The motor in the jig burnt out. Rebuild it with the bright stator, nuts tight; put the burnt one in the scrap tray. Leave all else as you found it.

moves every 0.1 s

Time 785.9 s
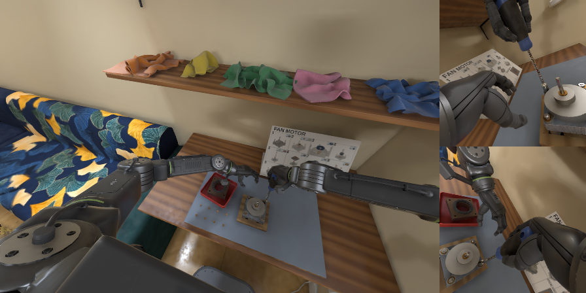C545 R550629325499600498480502598021t511521604i520554605m505555605r491537547l482536543e613559260 L533655340539590482409535477049t513492604i520430606m505430605r492466555l482467550e433598312

R500499499500514500500e495504506
R500499499501515499500
hold
Rt508523492
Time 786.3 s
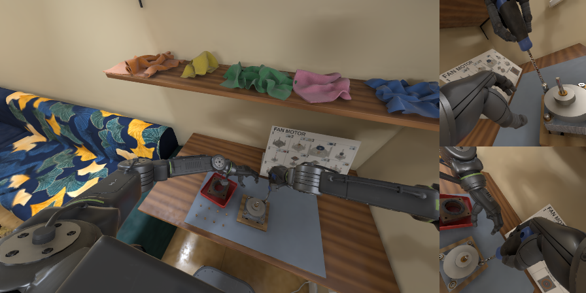C545 R550629325499600498495502600021t511521604i520554605m505555605r491537547l482536543e612560261 L533655340539590482409535477049t513492604i520430606m505430605r492466555l482467550e433598312

R500499499500503500500
hold
hold
hold
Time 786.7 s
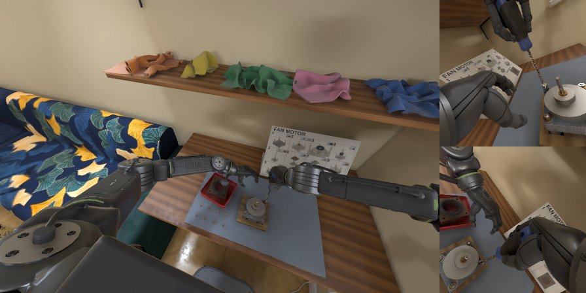C545 R550629325498600498497502600021t511521604i520554605m505555605r491537547l482536543e611561261 L533655340539590482409535477049t513492604i520430606m505430605r492466555l482467550e433598312

R499499499500504500500
R499499499500507500500
R499499499500510500500
R500499499500511500500
